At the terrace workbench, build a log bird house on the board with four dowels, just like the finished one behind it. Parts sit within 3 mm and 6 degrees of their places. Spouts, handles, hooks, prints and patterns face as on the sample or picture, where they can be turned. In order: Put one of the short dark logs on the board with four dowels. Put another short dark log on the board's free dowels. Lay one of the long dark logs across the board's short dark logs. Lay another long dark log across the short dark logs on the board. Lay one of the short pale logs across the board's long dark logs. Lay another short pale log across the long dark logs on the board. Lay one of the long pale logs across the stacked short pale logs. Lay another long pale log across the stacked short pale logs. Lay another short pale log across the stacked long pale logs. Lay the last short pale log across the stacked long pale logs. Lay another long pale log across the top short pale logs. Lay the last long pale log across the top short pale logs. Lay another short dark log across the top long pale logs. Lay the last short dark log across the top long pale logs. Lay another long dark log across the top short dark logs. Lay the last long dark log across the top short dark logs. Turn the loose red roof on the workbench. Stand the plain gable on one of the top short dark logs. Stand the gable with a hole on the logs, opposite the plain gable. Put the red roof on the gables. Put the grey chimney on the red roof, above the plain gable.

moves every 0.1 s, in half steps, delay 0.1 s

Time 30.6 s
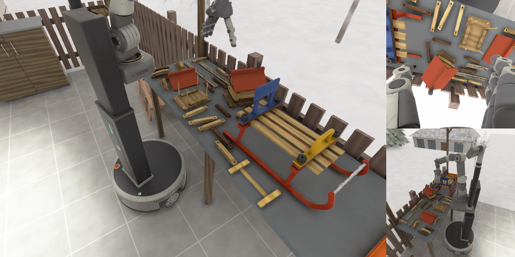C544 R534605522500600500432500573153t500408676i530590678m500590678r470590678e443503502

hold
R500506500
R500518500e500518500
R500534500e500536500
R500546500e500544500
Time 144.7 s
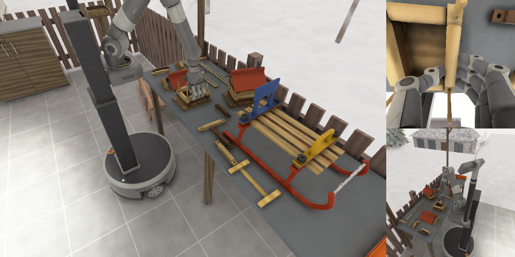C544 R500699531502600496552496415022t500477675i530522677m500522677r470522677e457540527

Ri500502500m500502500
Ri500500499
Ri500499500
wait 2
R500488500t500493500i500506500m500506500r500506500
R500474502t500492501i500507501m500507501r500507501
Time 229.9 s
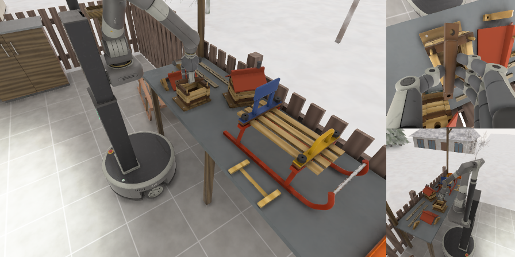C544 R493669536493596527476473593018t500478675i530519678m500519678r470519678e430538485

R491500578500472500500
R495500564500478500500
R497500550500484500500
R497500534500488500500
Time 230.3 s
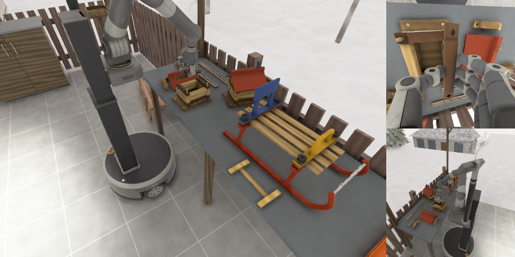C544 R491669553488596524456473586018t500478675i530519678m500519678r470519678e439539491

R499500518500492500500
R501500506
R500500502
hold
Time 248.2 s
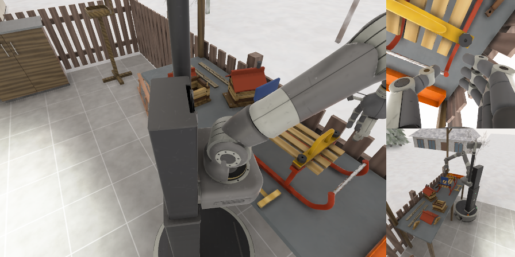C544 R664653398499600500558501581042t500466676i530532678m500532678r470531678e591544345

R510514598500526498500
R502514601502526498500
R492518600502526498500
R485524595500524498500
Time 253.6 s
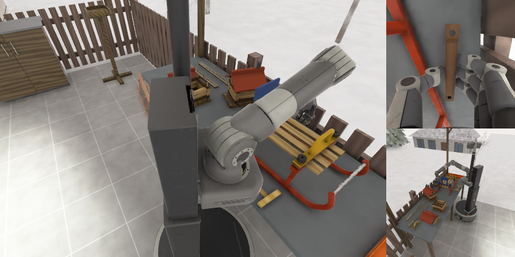C544 R646701469500600500594500533017t500479675i530519678m500519678r470520678e605581396

R483398506500494502500
R483398508500494502500
R482398510500494500500e476450484
R481398509500492500500e476452486
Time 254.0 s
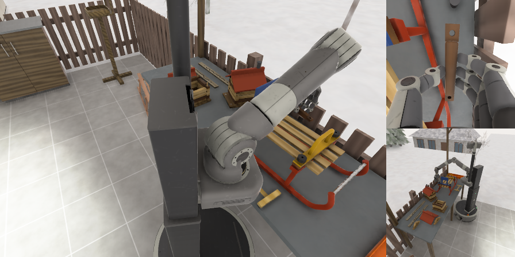C544 R642679470500600501593500537017t500479675i530519678m500519678r470520678e599568393

R481398507498492500500e473456490
R481398509498494502500
R481400509500494502500
R481398509500494500500
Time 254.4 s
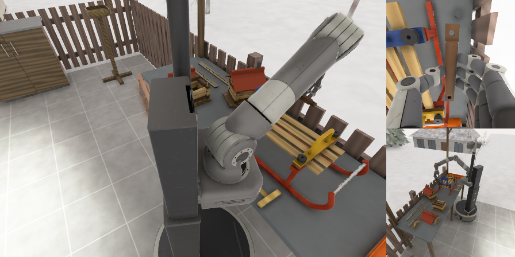C544 R638656472500600500591500542017t500479675i530519678m500519678r470520678e593558390

R481398507498494500500
R481400509498492502500
R478404511500490502500
R470410514500488500500
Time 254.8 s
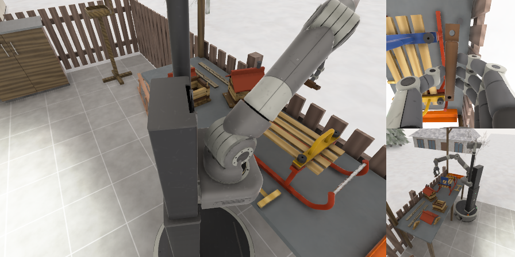C544 R633634474500600500588500547017t500479675i530519678m500519678r470520678e586550389

R453430522500484500500
R435454529500478500500
R422478538498472500500e479488509
R411492542498468500500
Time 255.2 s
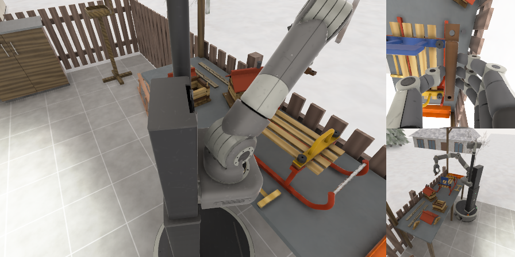C544 R622620480501600501580499560017t500479675i530519678m500519678r470520678e580545390

R407500543500466500500
R405500543500466500500
R405498543500466500500
R407502543502468500500
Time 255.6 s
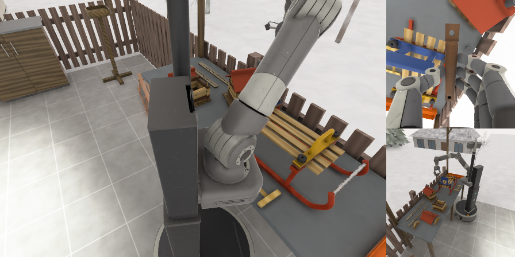C544 R601620489501600500562499578017t500479675i530519678m500519678r470520678e575543393

R409512542502468500500
R410524540502468500500
R414538538502468500500e492516529
R416546539500470500500e493522533
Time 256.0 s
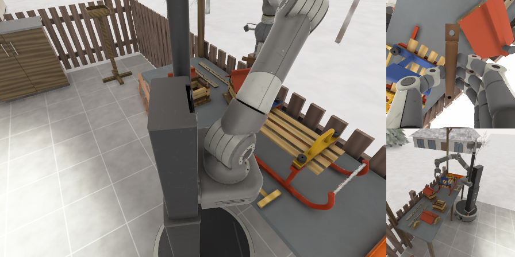C544 R581624499501600502541498591017t500479675i530519678m500519678r470520678e570543399

R418550539500472500500e491522537
R418550539502470500500e488522539
R418550537502470500500e487526538
R418548535502472500500e484528542
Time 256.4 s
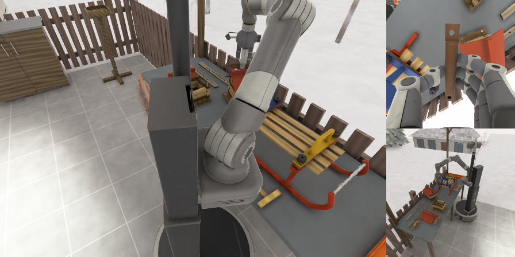C544 R563635507501600502519498598017t500479675i530519678m500519678r470520678e568548408

R418548537502472500500e482530544
R418548537502470500500e477534545
R418550537502470500500e475536547
R418550539502470500500e471538546
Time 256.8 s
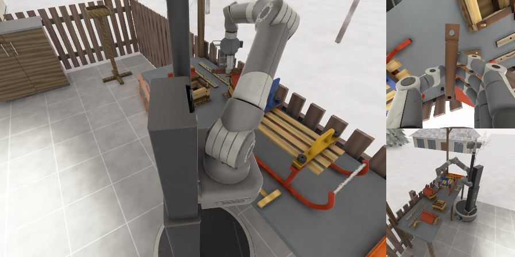C544 R544646516500600502497498600017t500479675i530519678m500519678r470520678e563556418

R418548539502470500500e467542548
R418548537502472500500e463546545
R418550537502472500500e459546545
R420548537502470500500e456548542
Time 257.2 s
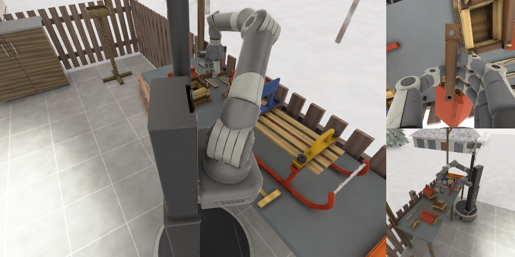C544 R526657524500600502474498597017t500479675i530519678m500519678r470520678e556565429

R427544534502472500500e456548538
R433540529502476500500
R446534525504482501500
R459526518502486500500
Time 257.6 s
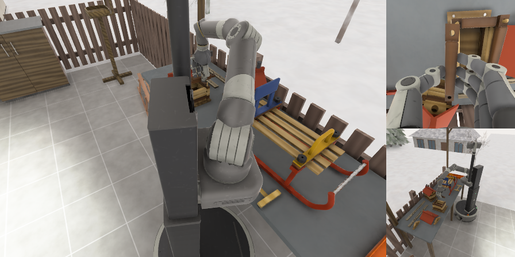C544 R510667531499600503456497590017t500479675i530519678m500519678r470520678e545576438

R474516513502490500500
R485510506502494500500
R494504503
hold
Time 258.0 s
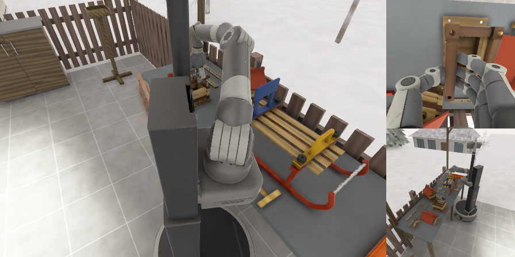C544 R505671534499600503450496586017t500479675i530519678m500519678r470520678e540581441

hold
hold
hold
hold
R501510496
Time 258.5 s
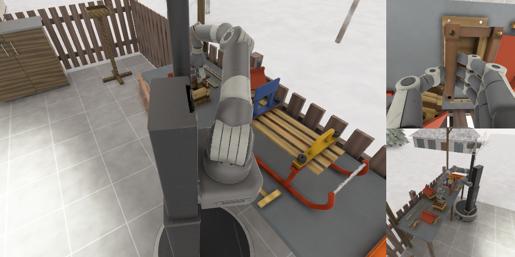C544 R505671534499600504450496586017t500479675i530519678m500519678r470520678e540581441

R503522496
R503534496
R500540498
R501542496
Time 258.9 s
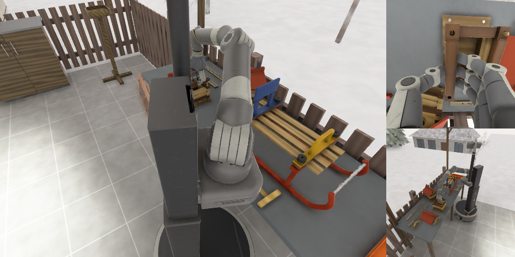C544 R505677534499600504450496586017t500479675i530519678m500519678r470520678e541583441

R501540496
R502534498
R500524500
R500512498
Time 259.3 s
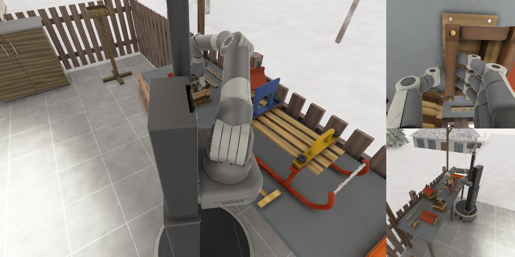C544 R506685533499600504450496586017t500479675i530519678m500519678r470520678e541587442

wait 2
Rt500519492i500489496m500489496r500489496
Rt500506498i500496499m500496499r500496499
Rt500499500i500501500m500501500r500501500
Rt500498500i500502500m500502500r500502500
Rt500497500i500503500m500503500r500503500
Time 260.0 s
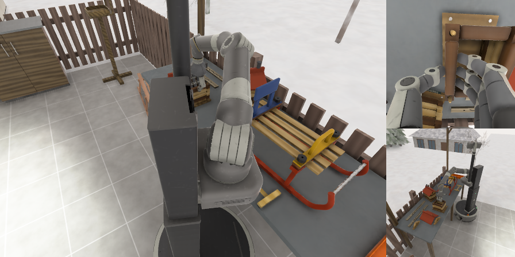C544 R506685533499600504450496586020t500477675i530520678m500521678r470521678e541587443

Rt500496500i500504500m500504500r500504500
hold
Ri500504500m500503500
Rt500498500
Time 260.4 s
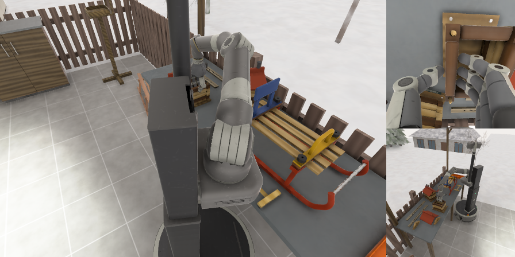C544 R506686533499600504450496586028t500474675i530524678m500525678r470525678e541587443

hold
Rt500499501
Rt500499501
hold
R500498500t500496500i500504500m500504500r500504500
R500490500t500494500i500505500m500506500r500506500
R500476498
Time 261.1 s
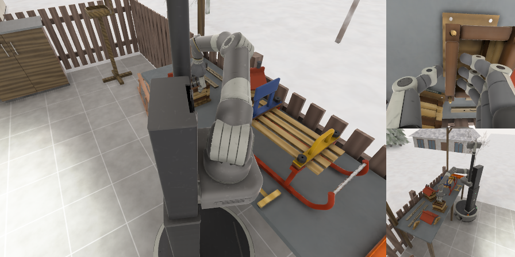C544 R506685533499600504450496586034t500471676i530528678m500528678r470527678e541587443

R501456490
R503444480e518462484
R506450456
R508466430498500500500
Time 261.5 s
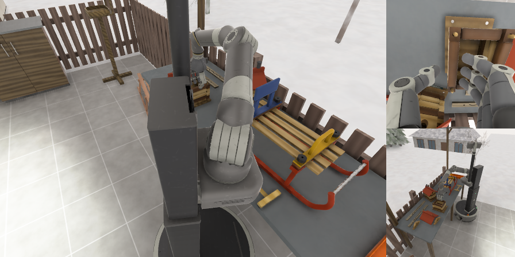C544 R506676530499600504450496586042t500466676i530531678m500532678r470531678e543581440

R511482409
R511494396
R513504395
R511508394496500501500e541454451
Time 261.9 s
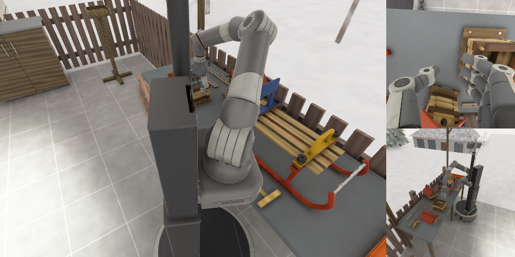C544 R508673510499600504450496586043t500466676i530531678m500532678r470532678e554566430

R511510394e537460453
R513510395496500499500e529458452
R513508395e523458451
R511508394496500499500e519460450
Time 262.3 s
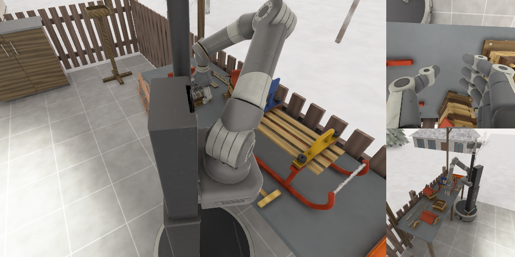C544 R511675486499600503450497586043t500466676i530531678m500532678r470532678e561555418

R511510394e515462450
R511510394
R513510397
R510508400496500499500
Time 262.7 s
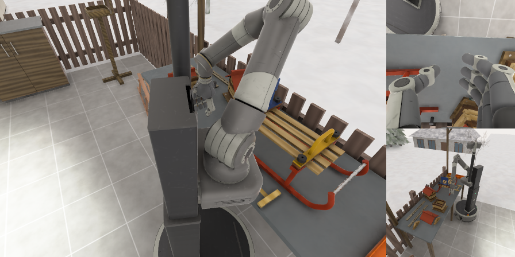C544 R513677463500600502450498586043t500466676i530531678m500532678r470532678e565546407

R508508414
R507506432
R506504454
R504502472
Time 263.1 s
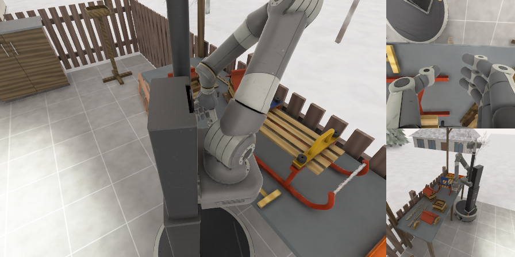C544 R515678446500600501450499586043t500466676i530531678m500532678r470532678e564539397

R500502488e508502499
Re510506503
hold
hold
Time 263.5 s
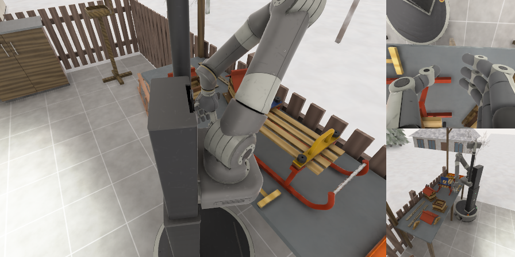C544 R515679443500600500450500586043t500466676i530531678m500532678r470532678e565538395

R500500498 B499500499
B494500493
B484500482
B473501472
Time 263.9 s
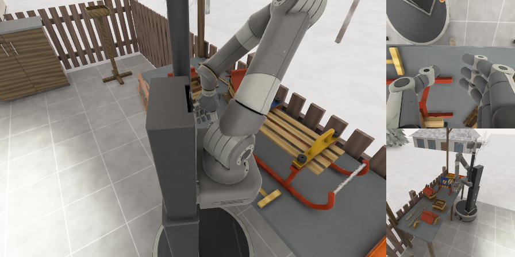C544 R516679443500600500452500588043t500466676i530531678m500532678r470532678e564538395

R498498500 B463501465
B454501456
B447502446
B443502437
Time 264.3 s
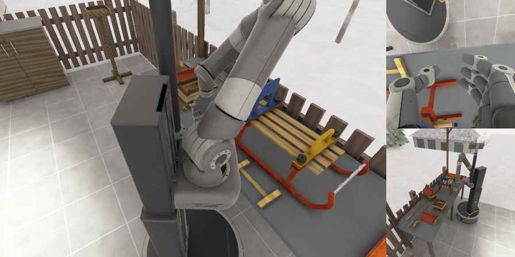C544 R512679441500600500465500594043t500466676i530531678m500532678r470532678e555538386

B440503433
B438503429
R500500500 B439503430
B442502434
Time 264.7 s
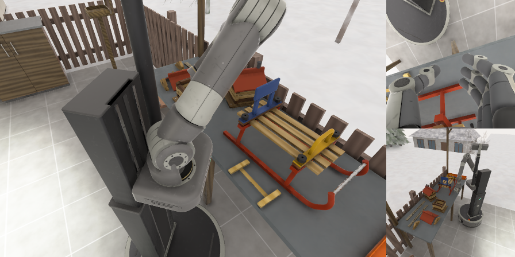C544 R504679438500600500486500599043t500466676i530531678m500532678r470532678e535538376

B448502439
B455501445
B463501455
B473500466
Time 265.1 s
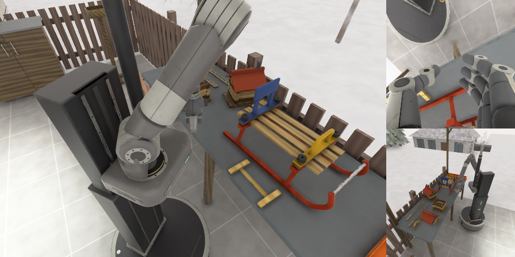C544 R498679438500600500504500600043t500466676i530531678m500532678r470532678e516538371

B484500479
B494500489
R500500500 B499500488
B501500476
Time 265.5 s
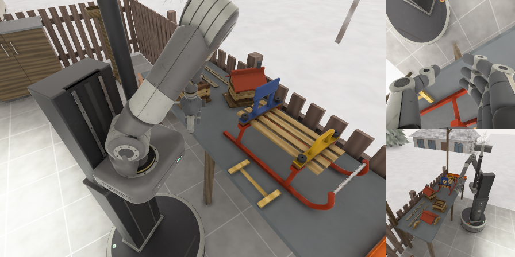C544 R497679438500600500509500600043t500466676i530531678m500532678r470532678e509538371

R500500498 B501500460
B500500447
B500500438
R500500500 B500500433
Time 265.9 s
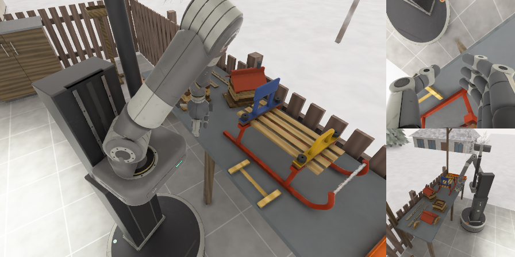C544 R506679430500600500522500598043t500466676i530531678m500532678r470532678e509538363

B500500429
B500500429
B500500432
B500500438
